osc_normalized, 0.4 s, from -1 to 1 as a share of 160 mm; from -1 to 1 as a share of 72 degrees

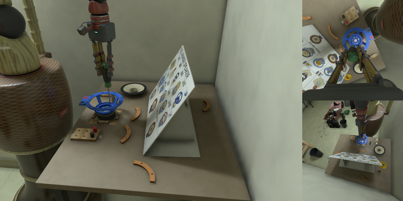R 418 34 216, 0 0 -100, -96 29 0, 31. Camera 828 -681 539, -26 83 -49, 95 30 -1

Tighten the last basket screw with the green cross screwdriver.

[0.008, 0.006, -0.003, -0.001, 0.002, 0.720, 0.67]
